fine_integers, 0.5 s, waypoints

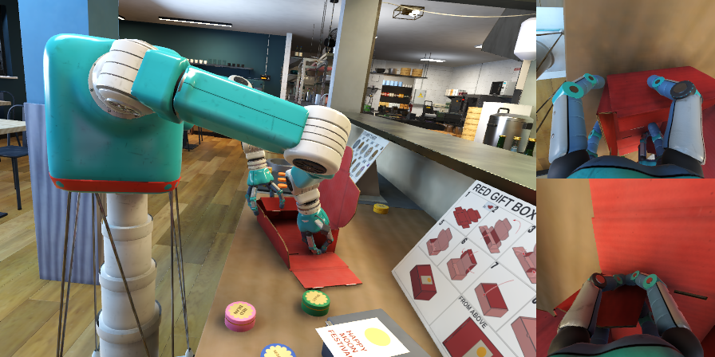R 496 -143 775, 37 0 -93, -65 72 -26, 1, tips 0 -7 121, 7 0 121, 0 7 122, -7 0 122. L 401 81 816, 23 -19 -95, 72 70 4, 88, tips 0 46 123, 45 0 123, 0 -55 123, -59 0 121. Base. Camera 87 -877 1180, 30 92 -26, 95 -29 10
49599,-14278,77452,-10487,25807,-2021,59,0,-721,12148,671,0,12121,0,678,12180,-717,0,12222,40128,8100,81572,11153,26200,-1168,8801,0,4627,12286,4510,0,12293,0,-5513,12333,-5922,0,12062,0,0,0

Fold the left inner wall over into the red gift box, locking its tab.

49349,-14415,75715,-10582,26024,-1966,0,0,708,11243,-1507,0,10671,0,-1558,10651,1567,0,10707,39834,8893,79075,12038,28564,-149,5987,0,3487,12187,2730,0,12047,0,-3590,12226,-2953,0,12104,-9,-2,1
